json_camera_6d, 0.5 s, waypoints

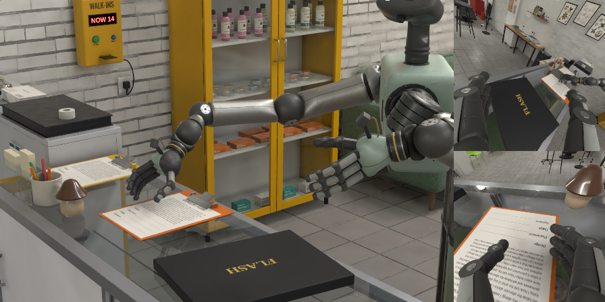R -224 118 2096, -48 74 -47, -81 -17 56, 70, tips 0 -45 145, 23 43 147, 0 43 147, -23 43 147. L 187 26 1543, -92 21 32, 15 -58 80, 126, tips 0 76 145, 23 -74 147, 0 -74 147, -23 -74 147. Camera 798, -1 -95 -30
{"right": {"position": [-0.224, 0.118, 2.096], "rotation": [-0.332, -0.653, -0.681, -0.810, -0.173, 0.560], "gripper": 0.070, "thumb": [0.000, -0.045, 0.145], "index": [0.023, 0.043, 0.147], "middle": [0.000, 0.043, 0.147], "ring": [-0.023, 0.043, 0.147]}, "left": {"position": [0.187, 0.026, 1.543], "rotation": [-0.359, -0.785, -0.505, 0.147, -0.582, 0.800], "gripper": 0.126, "thumb": [0.000, 0.076, 0.145], "index": [0.023, -0.074, 0.147], "middle": [0.000, -0.074, 0.147], "ring": [-0.023, -0.074, 0.147]}}

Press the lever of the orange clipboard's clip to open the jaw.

{"right": {"position": [-0.223, 0.129, 2.100], "rotation": [-0.329, -0.654, -0.681, -0.810, -0.175, 0.559], "gripper": 0.071, "thumb": [0.000, -0.045, 0.145], "index": [0.023, 0.043, 0.147], "middle": [0.000, 0.043, 0.147], "ring": [-0.023, 0.043, 0.147]}, "left": {"position": [0.188, 0.025, 1.543], "rotation": [-0.359, -0.786, -0.504, 0.148, -0.581, 0.801], "gripper": 0.126, "thumb": [0.000, 0.076, 0.145], "index": [0.023, -0.074, 0.147], "middle": [0.000, -0.074, 0.147], "ring": [-0.023, -0.074, 0.147]}}
